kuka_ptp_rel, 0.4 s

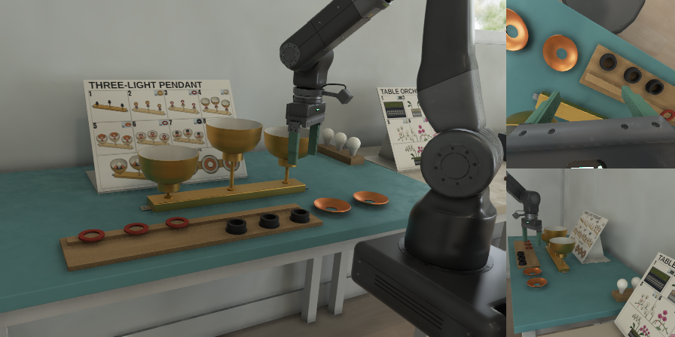R joints -27 20 110 1 50 -5, 395 100 147, 0 1 -100, -53 85 1, 101. Torso joints 379. Base. Camera -441 705 416, 83 -47 -29, -48 -88 6

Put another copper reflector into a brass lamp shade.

PTP_REL {A1 10.95, A2 7.88, A3 7.43, A4 -0.44, A5 -15.66, A6 -8.98}
